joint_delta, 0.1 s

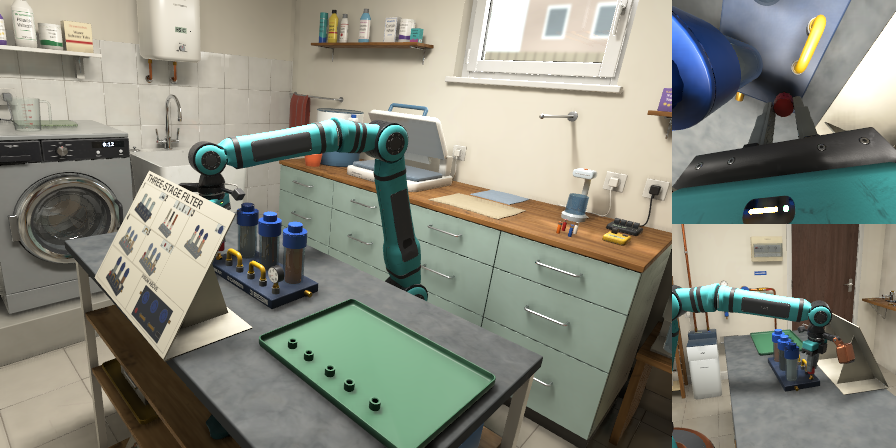R joints -22 11 88 4 86 37, 694 277 942, -12 4 -99, 27 96 0, 27. Base. Camera 528 1410 1378, -13 -94 -31, -99 11 7

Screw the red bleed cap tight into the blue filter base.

R500500504500495500474 B500500500
